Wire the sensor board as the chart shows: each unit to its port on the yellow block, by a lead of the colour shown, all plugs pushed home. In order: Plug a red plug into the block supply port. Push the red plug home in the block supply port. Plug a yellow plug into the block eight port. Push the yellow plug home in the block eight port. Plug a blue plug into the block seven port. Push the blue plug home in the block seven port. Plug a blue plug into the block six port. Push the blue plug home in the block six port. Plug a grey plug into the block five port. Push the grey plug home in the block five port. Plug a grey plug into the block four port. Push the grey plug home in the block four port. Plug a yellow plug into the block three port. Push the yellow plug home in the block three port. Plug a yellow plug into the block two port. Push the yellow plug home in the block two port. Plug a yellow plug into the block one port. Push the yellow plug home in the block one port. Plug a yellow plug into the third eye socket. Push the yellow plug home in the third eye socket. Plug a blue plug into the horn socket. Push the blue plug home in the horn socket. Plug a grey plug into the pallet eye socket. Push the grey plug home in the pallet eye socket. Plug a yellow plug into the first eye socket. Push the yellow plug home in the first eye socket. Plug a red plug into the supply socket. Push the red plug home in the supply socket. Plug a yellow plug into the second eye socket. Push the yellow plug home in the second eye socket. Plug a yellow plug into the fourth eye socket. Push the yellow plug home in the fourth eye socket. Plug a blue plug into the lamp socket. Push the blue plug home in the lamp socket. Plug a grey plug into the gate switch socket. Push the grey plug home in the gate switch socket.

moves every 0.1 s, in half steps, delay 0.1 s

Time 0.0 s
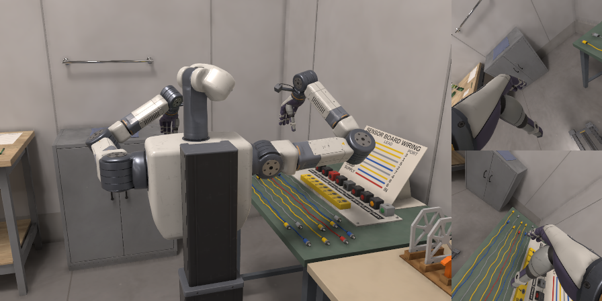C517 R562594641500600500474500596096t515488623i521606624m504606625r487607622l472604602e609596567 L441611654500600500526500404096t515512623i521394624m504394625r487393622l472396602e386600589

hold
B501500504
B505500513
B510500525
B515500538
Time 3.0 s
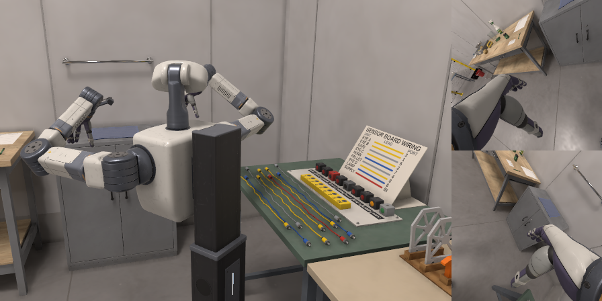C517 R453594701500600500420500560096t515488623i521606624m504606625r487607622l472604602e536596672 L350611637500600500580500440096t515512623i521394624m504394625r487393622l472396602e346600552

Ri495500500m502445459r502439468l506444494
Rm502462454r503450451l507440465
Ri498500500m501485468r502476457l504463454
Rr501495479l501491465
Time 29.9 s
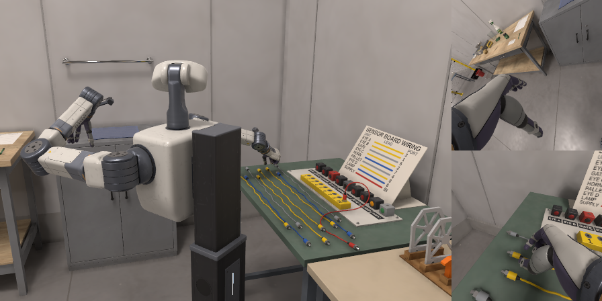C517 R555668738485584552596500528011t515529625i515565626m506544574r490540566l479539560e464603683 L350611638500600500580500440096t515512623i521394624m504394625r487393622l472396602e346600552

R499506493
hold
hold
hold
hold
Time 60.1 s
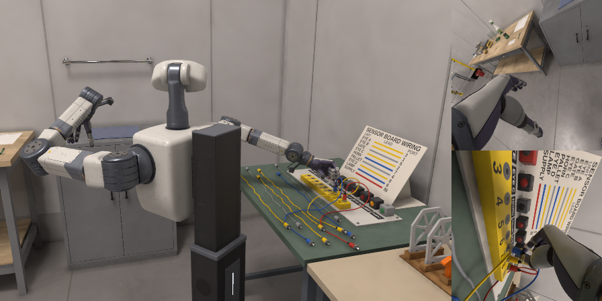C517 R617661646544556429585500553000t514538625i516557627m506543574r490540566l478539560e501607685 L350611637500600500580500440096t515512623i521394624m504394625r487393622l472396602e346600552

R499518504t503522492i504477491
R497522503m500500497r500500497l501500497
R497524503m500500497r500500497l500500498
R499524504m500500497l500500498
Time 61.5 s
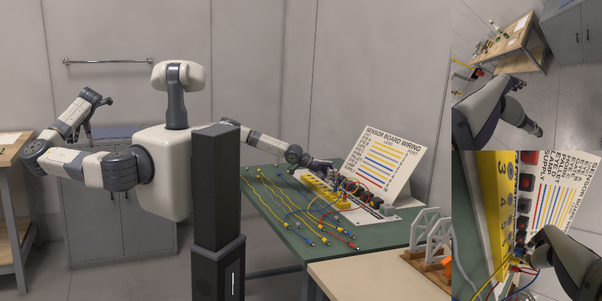C517 R617662646545555429585498552000t512540624i516557627m506545564r490542556l478542551e501609685 L349611637500600500580500440096t515512623i521394624m504394625r487393622l472396602e346600552

R500522506
R499522507
R497522506
R494522503
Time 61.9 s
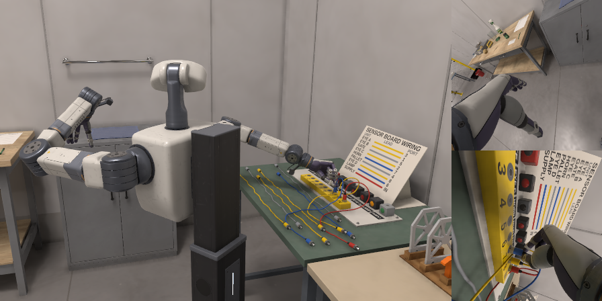C517 R618662646545555429585499552000t512540624i516557627m506545564r490542556l478542551e502608685 L349611637500600500580500440096t515512623i521394624m504394625r487393622l472396602e346600552

R494516497
R496516496
R500516494
R503516497
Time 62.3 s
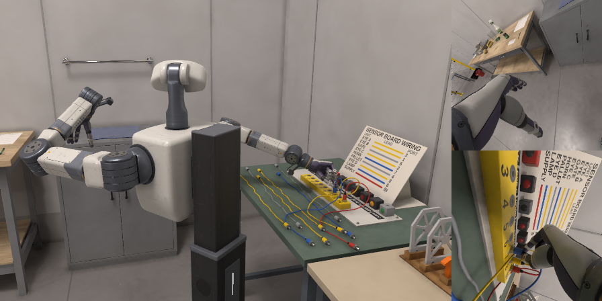C517 R617663646545555429585499553000t512540624i516557627m506545564r490542556l478542551e501609685 L349611637500600500580500440096t515512623i521394624m504394625r487393622l472396602e346600552

hold
R500516500
hold
R500516500
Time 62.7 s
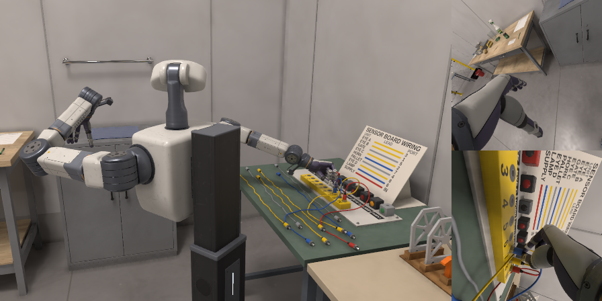C517 R617663646544555429585499553000t512540624i516557627m506545563r490542556l478542551e501609685 L349611637500600500580500440096t515512623i521394624m504394625r487393622l472396602e346600552

hold
hold
hold
hold
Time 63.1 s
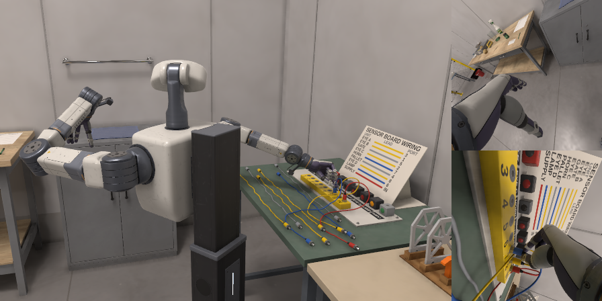C517 R617663646544555429585499553000t512540624i516557627m506545563r490542556l478542551e501609685 L349611637500600500580500440096t515512623i521394624m504394625r487393622l472396602e346600552

hold
R500512500m500500499r499501500
R500508500t504515494i503482493m500500501r500501501l500500501
R499506501t503502498i501495497m500499505r500499505l501498505
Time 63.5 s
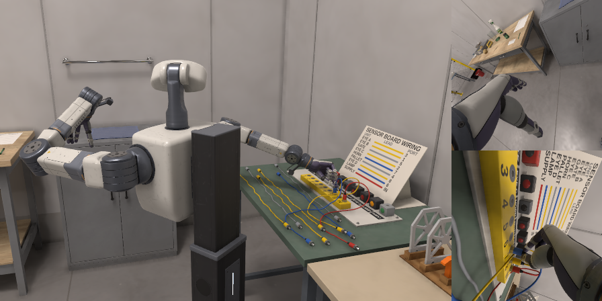C517 R617663646544555429585499553000t512540624i516557627m506545563r490542556l478542551e501609685 L349611637500600500580500440096t515512623i521394624m504394625r487393622l472396602e346600552

R496502504t503491500i500506499m500499509l501497506
R493496510t502489500i499509499m500499505r500498507l501498506
R490490515t502488500i499509499m500500502r500499505
R487484521501500501500t500494500m500500502r500499504l500500503
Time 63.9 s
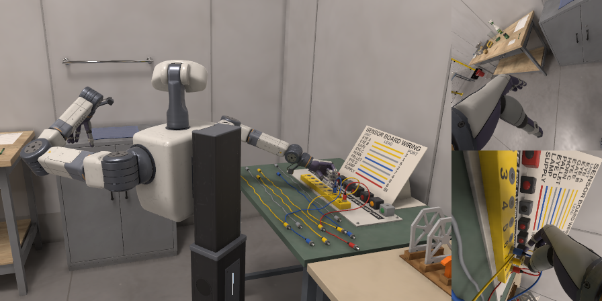C517 R616663647544556430585500553004t515533624i516561625m507544571r490541562l479539557e501606685 L350611637500600500580500440096t515512623i521394624m504394625r487393622l472396602e346600552

R483480525504502501500t500499500i500501500m500499503r500500502
R481478527506502503500m500500502
R480474531511502506500m500500502
R477468537524502510500
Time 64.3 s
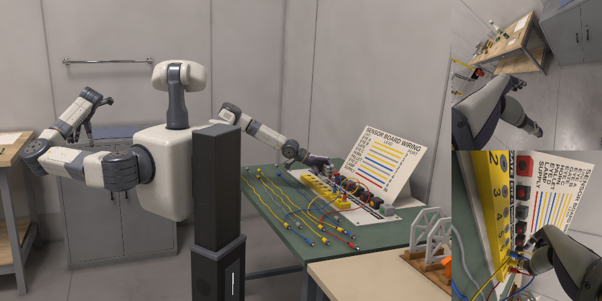C517 R613659653542558431585500552012t515528624i515566625m507543573r490540566l479539559e502590685 L349611638500600500580500440096t515512623i521394624m504394625r487393622l472396602e346600552

R471464542532504513500e507396470
R468460545534506514500e513380456
R466464542534506517500e523380444
R467466544535504516500e522394439
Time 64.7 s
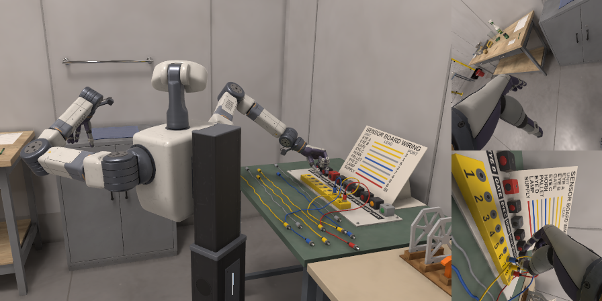C517 R607652662535575443587497549011t515528624i515566625m507543574r490540566l479539559e504566679 L349611638500600500580500440096t515512623i521394624m504394625r487393622l472396602e346600552

R467472546535504516500e522412439
R464482549534506514500e517432446
R461490552534506514500e512450458
R461498552534506514500e506466472
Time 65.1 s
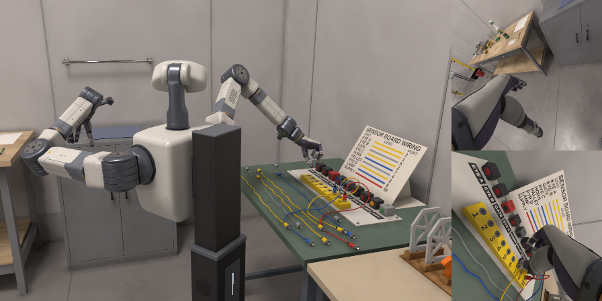C517 R599646672524590464589494545011t515528624i515566625m507543574r490540566l479539559e508547666 L350611637500600500580500440096t515512623i521394624m504394625r487393622l472396602e346600552

R461504552535506516500e499482484
R461508552535504516500
R464512552534504514500
R461516552535504516500
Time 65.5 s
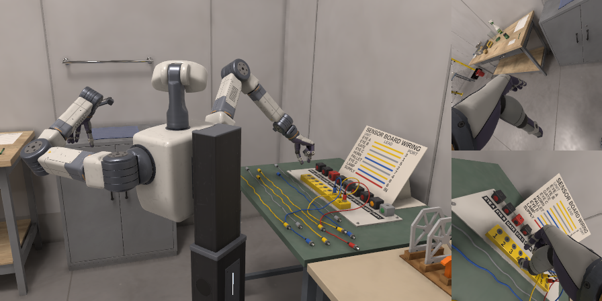C517 R591647684513598487592493540011t515528624i515566625m507543574r490540566l479539559e507543663 L350611637500600500580500440096t515512623i521394624m504394625r487393622l472396602e346600552

R463520551535504516500e487516518
R464522549535504516500e490518518
R466526548535506516500
R464528546534506514500
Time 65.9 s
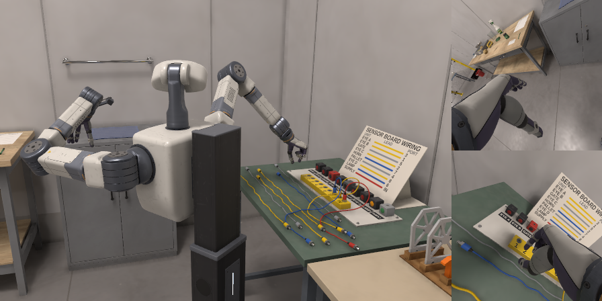C517 R582650696501599513593494535011t515528624i515566625m507543574r490540566l479539559e504546667 L350611638500600500580500440096t515512623i521394624m504394625r487393622l472396602e346600552

R464534546534504514500
R466538545535504516500
R470544541535504516500
R471548537535506516500
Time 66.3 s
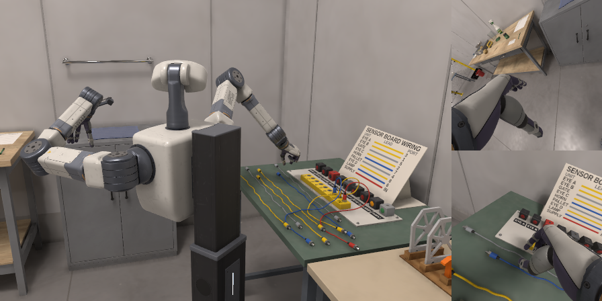C517 R574657707492592537595496530011t515528624i515565625m507543574r490540566l479539559e503554673 L349611638500600500580500440096t515512623i521394624m504394625r487393622l472396602e346600552

R474548534531504514500
R477546531524504510500e528538512
R484534521517502506500
R491516508
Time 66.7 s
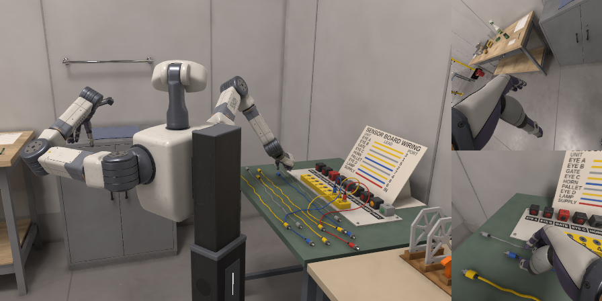C517 R568668716485580558597500526011t515528624i515565625m507543574r490540566l479539559e509564677 L350611638500600500580500440096t515512623i521394624m504394625r487393622l472396602e346600552

hold
hold
hold
hold
